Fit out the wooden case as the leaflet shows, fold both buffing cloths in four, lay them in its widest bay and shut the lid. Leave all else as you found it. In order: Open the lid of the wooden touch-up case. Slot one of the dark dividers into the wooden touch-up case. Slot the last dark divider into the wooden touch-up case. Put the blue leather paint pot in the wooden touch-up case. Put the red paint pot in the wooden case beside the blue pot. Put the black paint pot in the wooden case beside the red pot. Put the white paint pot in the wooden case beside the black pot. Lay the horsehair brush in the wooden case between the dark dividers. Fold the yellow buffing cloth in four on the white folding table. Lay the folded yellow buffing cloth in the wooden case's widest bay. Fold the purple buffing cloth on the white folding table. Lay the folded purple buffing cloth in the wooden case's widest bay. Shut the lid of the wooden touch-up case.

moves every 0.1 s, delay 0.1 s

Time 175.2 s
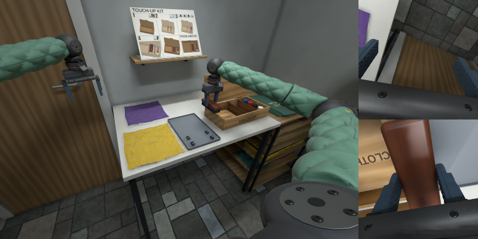C533 R549598438500600500410500457050e641568358 L392573404500600500418500442110e354533283 E465532

R541497515
R541498518
R540498519
R539498519
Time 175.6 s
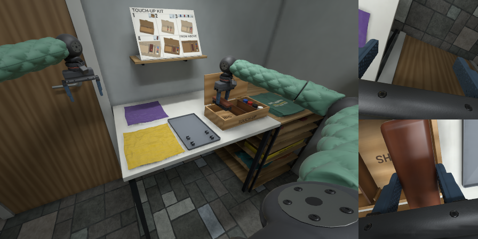C533 R567598446500600500410500457050e648563351 L392573404500600500418500442110e354533283 E465532

R540498519
R541497519
R540497519
R539498519
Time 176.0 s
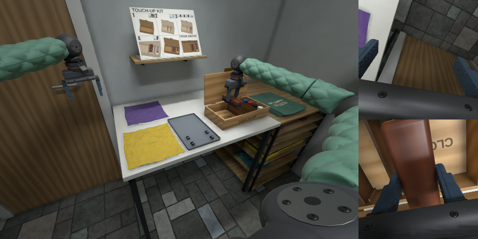C533 R584598455500600500410500457050e651560348 L392573404500600500418500442110e354533283 E465532

R538499518
R539499518
R537502518
R528511513
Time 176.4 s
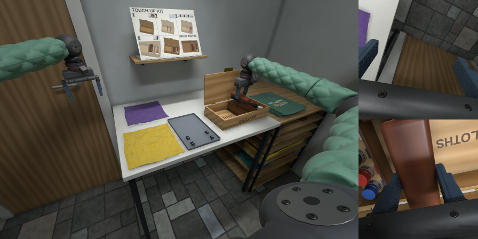C533 R603599465500600500410500457050e651560348 L392573404500600500418500442110e354533283 E465532

R516519507
R507519502
R502515499
R500506498
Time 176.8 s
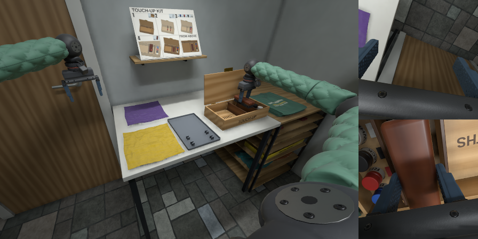C533 R607607467500600500410500457050e651560347 L392573404500600500418500442110e354533283 E465532

R500500498
hold
hold
R499499499500499500500
R499501499
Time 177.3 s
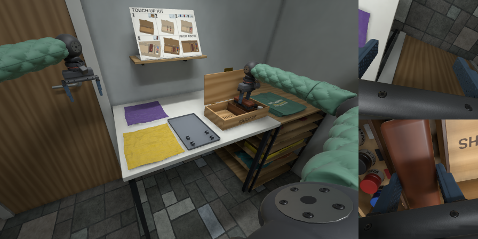C533 R607608467500600500410500456050e651560347 L392573404500600500418500442110e354533283 E465532

R499503499
R500503499500500501500
R500503499
R500503498
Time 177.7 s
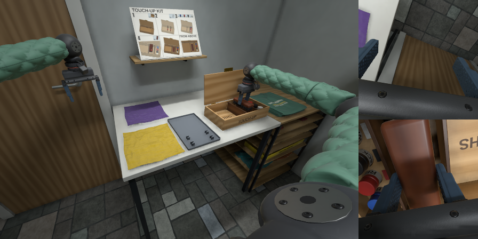C533 R607610467500600500410500456050e651561347 L392573404500600500418500442110e354533283 E465532

R499503498
R500503498
R500503499
R500503499
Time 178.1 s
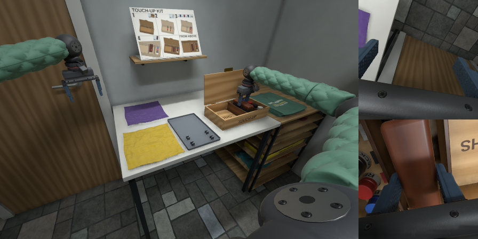C533 R607613467500600500410499456050e651561347 L392573404500600500418500442110e354533283 E465532

R500503498
R500503498
R500503498
R500504498
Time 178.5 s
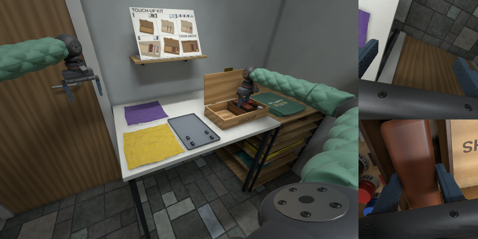C533 R607616467499600500410499456050e651561347 L392573404500600500418500442110e354533283 E465532

R500503499
R500503499
R500503498
R500503498
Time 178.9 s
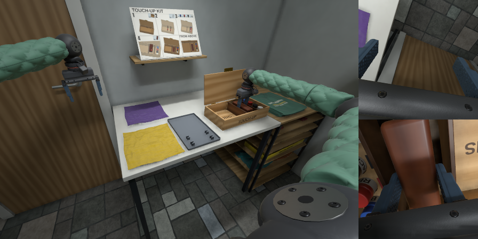C533 R607618467500600500410499456050e651561347 L392573404500600500418500442110e354533283 E465532

R500503499
R500503499
R500503498
R500503498
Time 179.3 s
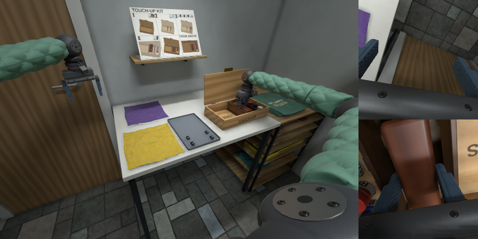C533 R607620467500600500410499456050e651561347 L392573404500600500418500442110e354533283 E465532

R500503499
R500503499
R500503499
R500503498
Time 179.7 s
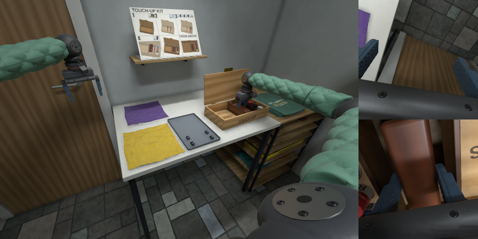C533 R607623467500600500410499456050e651562347 L392573404500600500418500442110e354533283 E465532

R500504498
R500502498
hold
hold
R499500499500500500510 L504501497500504500500
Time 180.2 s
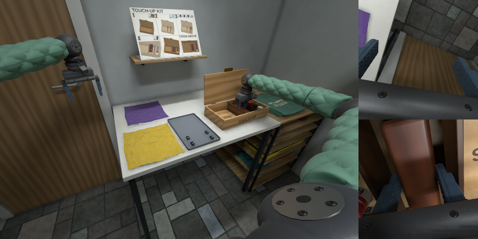C533 R607625467500600500410500456050e651562347 L392573404500600500418500442110e354533283 E465532

R499498499500500500505 L508504495500508500494
R500488499 L511506493500512500500
R500475499 L512507493500513500496
R499459498 L513508491500514500500
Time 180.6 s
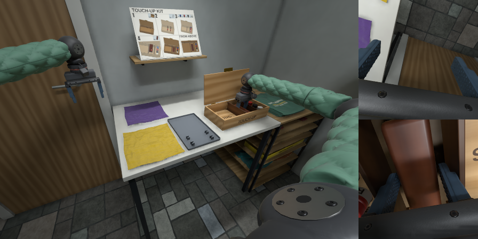C533 R607624467500600500410499456055e651562347 L395575403500600500413500451104e353535283 E465532

R496453496501499500500 L514508491500515500496
R486457490500495500500 L514508491500516499500
R474466484500492500500 L514509492500516499496e505507507
R464480480500489500500 L514509493500515500500
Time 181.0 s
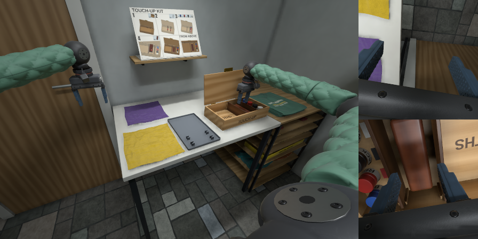C533 R604606466500600500412500453055e651560347 L401579400500600500404500472096e352538283 E465532

R459490477500487500500 L514508492500515500497
R456495475500486500500 L514508492500515500500
R456495475500486500497 L513508493501514500496
R456495475500486500500 L514508492501514500500
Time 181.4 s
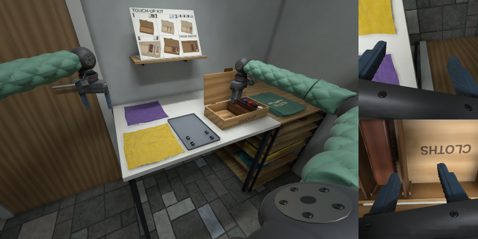C533 R585601455500600500423500436055e651560347 L407584397500600500400500497085e352541283 E465532

R457495476500487500500e490510513 L514508492500515500496
R457494476500487500500e488510514 L514508492500515500500
R456494476500486501500 L515509492500515500496
R456496475499486501500 L514509491500515500500
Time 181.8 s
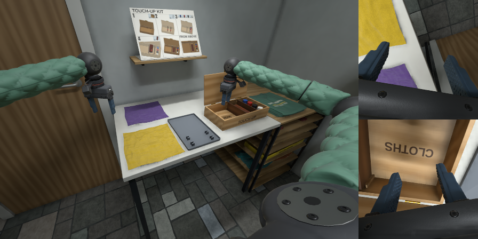C533 R566600445500600501438501422052e648562351 L413589394500600500402500519077e352543283 E465532

R456498475499486500500 L514508492500515500497
R457500476500485500500 L514508492500515500500e506507507
R460501478500485500500 L514508492500515500496e507506508
R460503478500484500500 L514508492500515500500e506508507
